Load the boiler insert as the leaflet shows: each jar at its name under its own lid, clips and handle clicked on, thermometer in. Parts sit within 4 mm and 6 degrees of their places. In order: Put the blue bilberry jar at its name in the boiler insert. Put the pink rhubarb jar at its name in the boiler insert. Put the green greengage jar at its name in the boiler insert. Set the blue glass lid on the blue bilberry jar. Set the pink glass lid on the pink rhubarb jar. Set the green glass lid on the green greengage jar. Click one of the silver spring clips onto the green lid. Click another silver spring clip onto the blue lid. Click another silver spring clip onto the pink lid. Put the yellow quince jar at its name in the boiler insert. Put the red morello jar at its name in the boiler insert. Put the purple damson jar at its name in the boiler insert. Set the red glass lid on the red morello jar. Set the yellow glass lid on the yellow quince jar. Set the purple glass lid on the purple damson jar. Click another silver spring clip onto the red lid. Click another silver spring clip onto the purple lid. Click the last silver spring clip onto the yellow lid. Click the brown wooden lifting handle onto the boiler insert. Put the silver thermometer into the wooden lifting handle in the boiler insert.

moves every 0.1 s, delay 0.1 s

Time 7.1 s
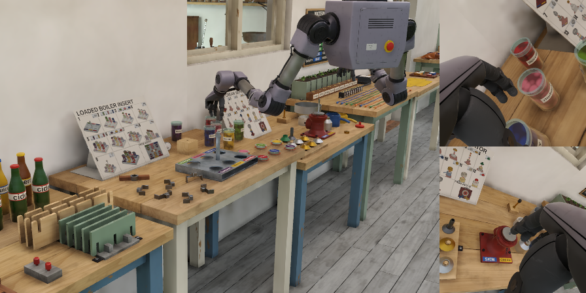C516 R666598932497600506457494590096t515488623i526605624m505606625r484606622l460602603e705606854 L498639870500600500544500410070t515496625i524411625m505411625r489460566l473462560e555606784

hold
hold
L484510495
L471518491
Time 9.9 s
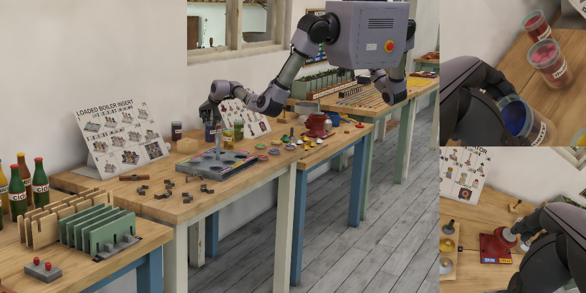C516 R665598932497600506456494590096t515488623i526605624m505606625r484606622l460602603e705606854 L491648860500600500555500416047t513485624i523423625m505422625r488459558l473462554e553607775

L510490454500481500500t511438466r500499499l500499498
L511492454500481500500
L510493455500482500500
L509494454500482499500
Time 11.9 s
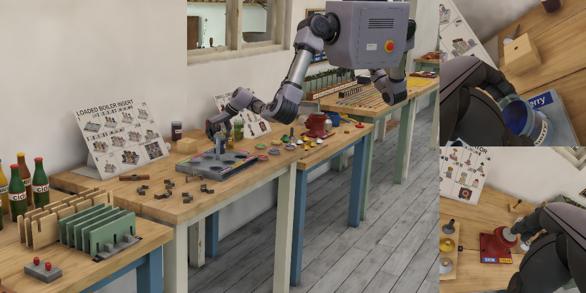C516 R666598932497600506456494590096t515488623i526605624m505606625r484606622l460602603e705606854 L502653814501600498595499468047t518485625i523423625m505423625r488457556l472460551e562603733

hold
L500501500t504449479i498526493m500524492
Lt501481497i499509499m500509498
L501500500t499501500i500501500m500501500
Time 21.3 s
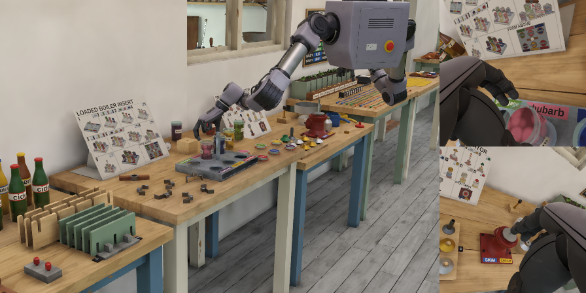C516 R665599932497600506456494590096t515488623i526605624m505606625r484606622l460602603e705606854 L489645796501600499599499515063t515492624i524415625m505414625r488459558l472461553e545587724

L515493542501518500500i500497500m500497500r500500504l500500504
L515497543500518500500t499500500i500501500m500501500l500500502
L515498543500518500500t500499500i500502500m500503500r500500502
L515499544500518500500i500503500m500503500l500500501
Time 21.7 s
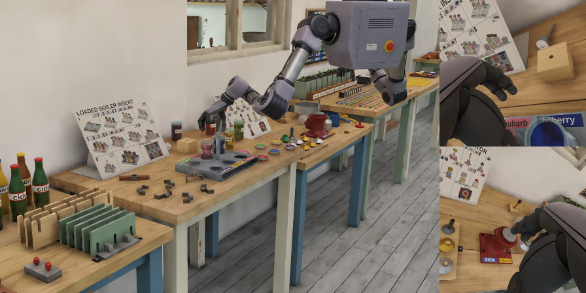C516 R665598932497600506456494590096t515488623i526605624m505606625r484606622l460602603e705606854 L496641814501600500599499488075t515497624i525408625m505407625r489460565l473462559e554600736

L515500543500518500500i500502500m500503500
L515500543500518500500
L515500541501517500500
L515500542501518500500
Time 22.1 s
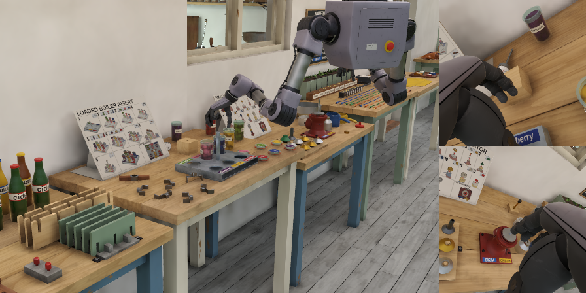C516 R666598932497600506456494590096t515488623i526605624m505606625r484606622l460602603e705606854 L502641833501600499592499462071t515496624i524410625m505410625r489460566l473462560e564610754

L515500542500518500500
L515500543500518500500
L515500542501517500500
L515500543501518500500
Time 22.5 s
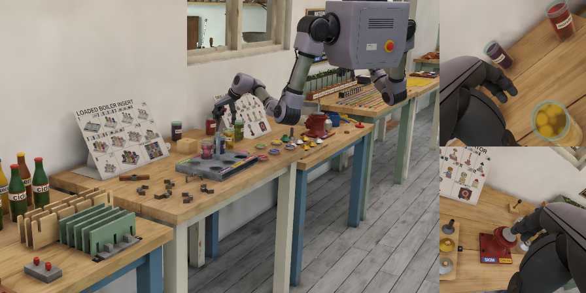C516 R665598932497600506456493590096t515488623i526605624m505606625r484606622l460602603e705606854 L509641852500600499579499438071t515496624i524410625m505410625r489460566l473462560e571613771

L515500543500518500500
L515500542500517500500
L515500542501517500500
L514501542501518500500
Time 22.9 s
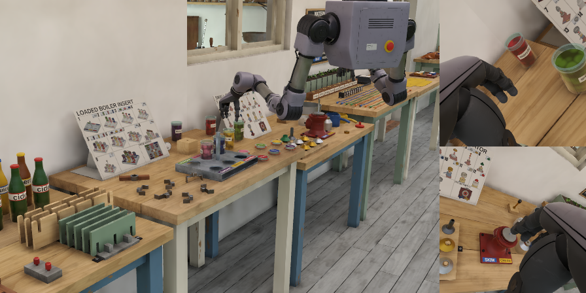C516 R665598932497600506456494590096t515488623i526605624m505606625r484606622l460602603e705606854 L516641871500600499559499420071t515496624i524410625m505410625r489460566l473462560e574612787

L515501543501518500500
L515502542500517500500
L515505540500517500500
L511507532501514500500
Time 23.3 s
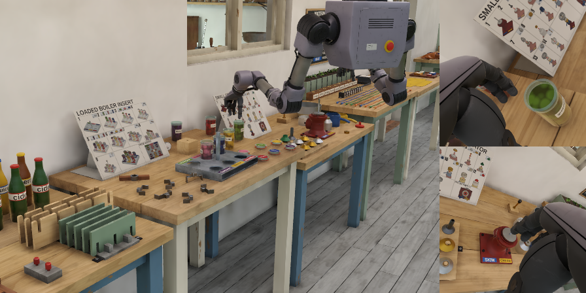C516 R665598932497600506456494590096t515488623i526605624m505606625r484606622l460602603e705606854 L522642889500600499535499406071t515496624i524410625m505410625r489460566l473462560e575607802

L508508523501510500500
L504505511501505500500
hold
L500501499500500500500
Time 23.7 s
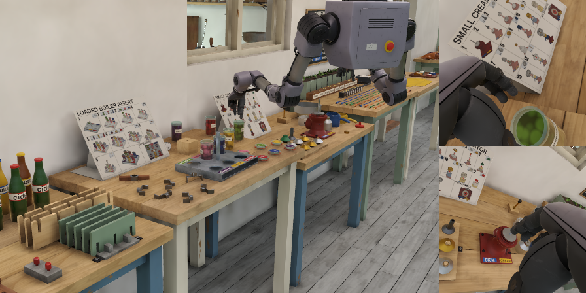C516 R665598932497600506456494590096t515488623i526605624m505606625r484606622l460602603e705606854 L526644900500600500520500402071t515496624i524410625m505410625r489460566l473462560e574603810

hold
L500503500t500497500i500502500m500502500
L501517499t500494500i500505500m500505500
L502531498t500494500m500505500
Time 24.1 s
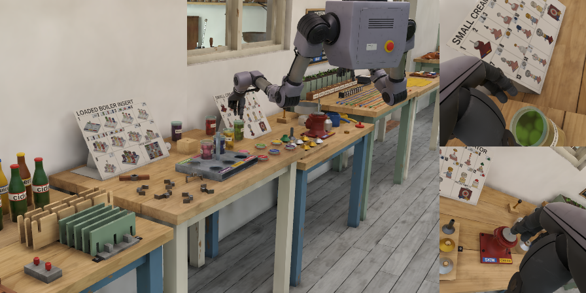C516 R665598932497600506456494590096t515488623i526605624m505606625r484606622l460602603e705606854 L526645900500600500520500402070t515496624i524411625m505411625r489460566l473462560e574603810

L502527498t500494500i500505500m500505500
L500514500t500495500i500505500m500505500
L499505501500500500500t500496500i500505500m500505500
L500501500t500496500i500505500m500505500
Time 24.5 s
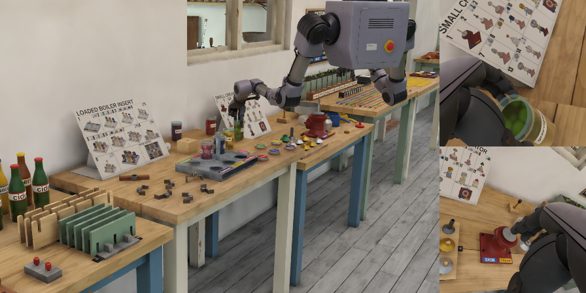C516 R665598932497600506456494590096t515488623i526605624m505606625r484606622l460602603e705606854 L526655900500600500520500402056t515488624i524417625m505417625r489460566l473462560e575604809

Lt500501500i500505500m500505500
Li500501500m500500499
Lt501476496i499511499m500511497r500500499l500500499
Lt504451484i498522495m500522493r500500497l500500497
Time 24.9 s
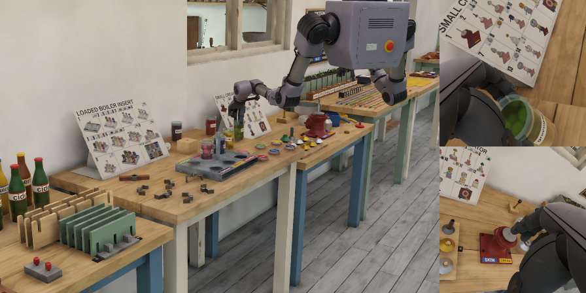C516 R665598932497600506456494590096t515488623i526605624m505606625r484606622l460602603e705606854 L526655900500600500520500402053t515489624i523421625m505421625r489460566l473462560e575604809

L500501500t507439469i497533489m500532487
Lt507441470r500500497l500500497
Lt509440469i497535489m500535486r500500497l500500498
L500499500l500500498
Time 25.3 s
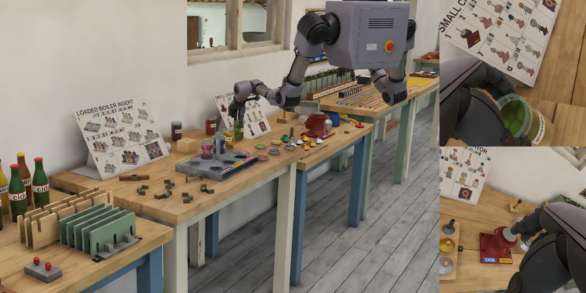C516 R665598932497600506456494590096t515488623i526605624m505606625r484606622l460602603e705606854 L526656900500600500520500402047t513484624i523423625m505421625r489460563l473462557e575604809

L500493499t510440468r500500497l500500498
L499484499500501500500
L496467499500506500500t511438467i497533489m500533486r500499497l500499498
L492452497500511500500
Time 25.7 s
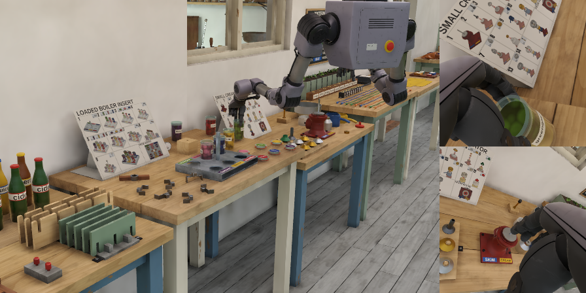C516 R666599932497600506456494590096t515488623i526605624m505606625r484606622l460602603e705606854 L527653899500600499519499402047t512485624i523424625m505422625r489460559l473462554e575604809

L485449490500513500500
L478453483500514500500r500499498l500499498
L471462477500514499500
L466470473500514499500
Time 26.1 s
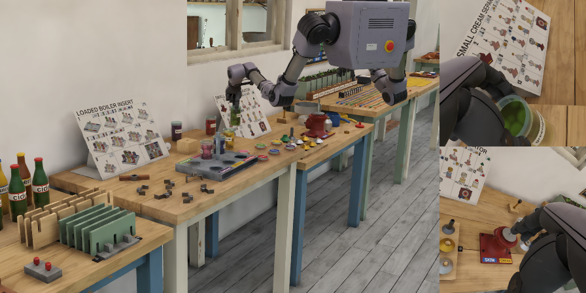C516 R666598932497600506456494590096t515488623i526605624m505606625r484606622l460602603e705606854 L521633895500600500501500400047t513485624i523424625m505422625r488458557l473461552e565602808

L462479469500514500500
L460486468500513500500
L459491467500513499500t512438466r500499500l500499500
L459495466500513499500
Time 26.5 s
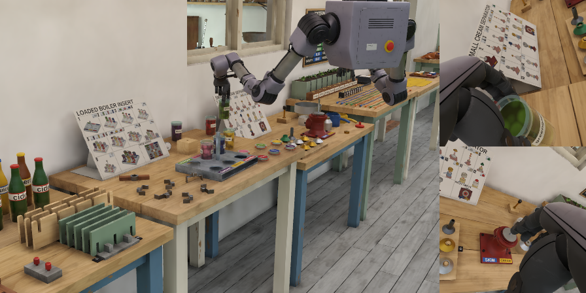C516 R666598932497600506456494590096t515488623i526605624m505606625r484606622l460602603e705606854 L503624880500600500479500402047t513485624i523424625m505422625r488458556l472461551e541595795

L460498465500513500500
L461498464500513500500
L464498462500513500500
L467499459500513500500
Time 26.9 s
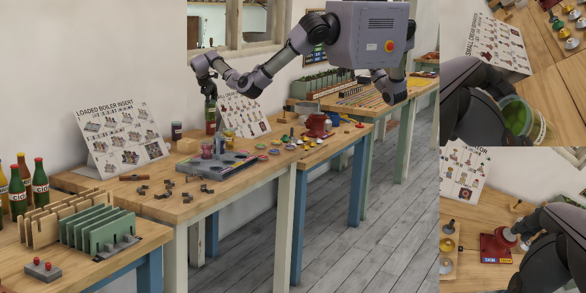C516 R666598932497600506456494590096t515488623i526605624m505606625r484606622l460602603e705606854 L488623867500600500462500408047t515485625i523424625m505423625r488457556l472460551e531588789

L473499457500513500500
L476498455500513500500
L479499451499514500500
L485499451499513500500
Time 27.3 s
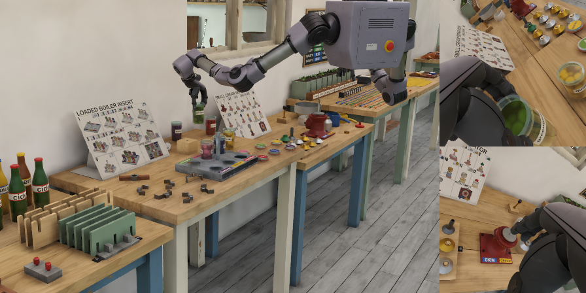C516 R666598932497600506456494590096t515488623i526605624m505606625r484606622l460602603e705606854 L475623848500600500444500417047t515485625i523424625m505423625r488457556l472460551e522580780

L490499449500513500500
L493499448500513500500
L497499449499513500500
L501499448499513500500
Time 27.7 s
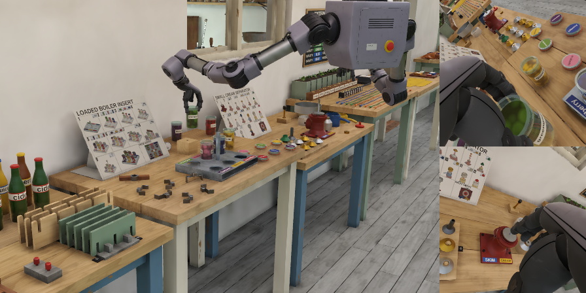C516 R665598932497600506456494590096t515488623i526605624m505606625r484606622l460602603e705606854 L470623825500600500428500430047t515485625i523424625m505423625r488457556l472460551e517574767

L504499448500513500500
L506500448500513499500
L506503449500513499500
L506507450500513500500
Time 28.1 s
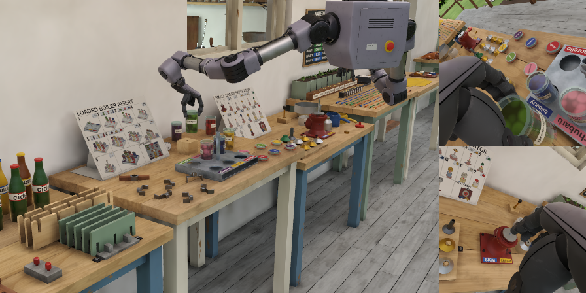C516 R665598932497600506456494590096t515488623i526605624m505606625r484606622l460602603e705606854 L472623802500600500416500446047t515485625i523424625m505423625r488457556l472460551e515565748

L505512450499513500500
L505518453499513499500
L505528462500513499500
L504535470500513500500
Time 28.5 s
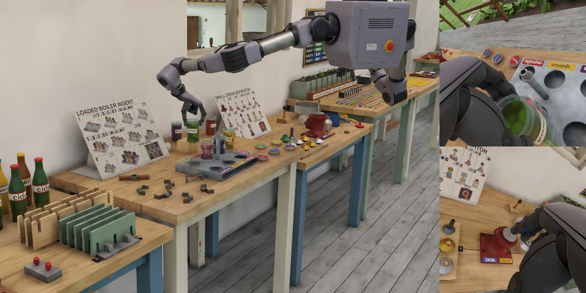C516 R665598932497600506456494590096t515488623i526605624m505606625r484606622l460602603e705606854 L474631779500600500406500467047t515485625i523424625m505423625r488457556l472460551e516557737

L503533482500510500500
L501526492499507500500
L499514499499504501500
hold
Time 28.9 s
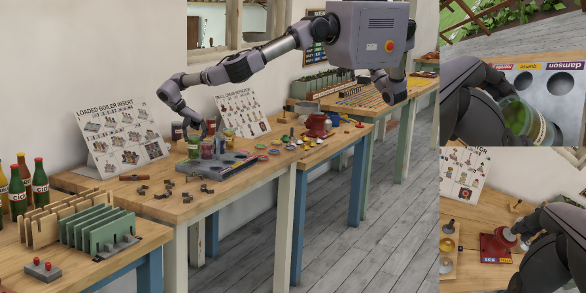C516 R666598932497600506456494590096t515488623i526605624m505606625r484606622l460602603e705606854 L476644772501600500402501480047t516485625i523424625m505423625r488457556l472460551e519568741

hold
hold
L500503500501500500500
L500508499501500501500
